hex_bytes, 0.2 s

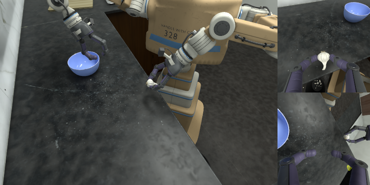R -161 408 574, 49 85 -20, 78 -53 -33, 36, tips 0 -27 130, 0 26 131. L 42 474 496, -67 74 -3, -8 -3 100, 29, tips 0 23 146, 0 -23 146. Camera 1401, -1 73 68, 100 2 0

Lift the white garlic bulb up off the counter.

800800800800800800B5580080080080080080096A7EA9B47EB826829E32800800800800800800
